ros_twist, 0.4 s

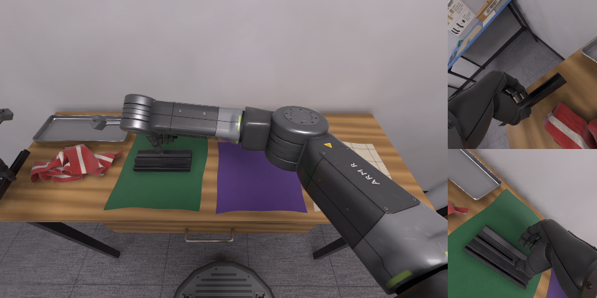R 474 195 896, -8 0 -100, 99 8 -8, 27, tips 15 25 124, 21 68 125, 4 68 125, -13 68 121, -28 71 109. L 377 637 869, 0 0 -100, -5 -100 0, 19, tips 15 -29 125, 21 -63 125, 4 -63 126, -12 -59 121, -28 -59 109. Base. Head 0 50. Camera 88 4 1377, 61 0 -79, 0 -100 0

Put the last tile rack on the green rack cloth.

right_twist: {linear: {x: -0.018, y: -0.177, z: 0.054}, angular: {x: 0.02, y: -0.11, z: 0.12}}
right_gripper: {position: 0.027}
right_thumb: {thumb_x: 0.000, thumb_y: 0.000, thumb_z: 0.000}
right_index: {index_x: 0.000, index_y: 0.000, index_z: 0.000}
right_middle: {middle_x: 0.000, middle_y: 0.000, middle_z: 0.000}
right_ring: {ring_x: 0.000, ring_y: 0.000, ring_z: 0.000}
right_little: {little_x: 0.000, little_y: 0.000, little_z: 0.000}
left_twist: {linear: {x: 0.003, y: -0.069, z: 0.085}, angular: {x: 0.00, y: 0.00, z: -0.44}}
left_gripper: {position: 0.004}
left_thumb: {thumb_x: 0.000, thumb_y: 0.000, thumb_z: 0.000}
left_index: {index_x: 0.000, index_y: 0.000, index_z: 0.000}
left_middle: {middle_x: 0.000, middle_y: 0.000, middle_z: 0.000}
left_ring: {ring_x: 0.000, ring_y: 0.000, ring_z: 0.000}
left_little: {little_x: 0.000, little_y: 0.000, little_z: 0.000}
cmd_vel: {linear: {x: 0.000, y: 0.000}, angular: {z: 0.000}}
head: {pan: 0.00, tilt: 0.00}
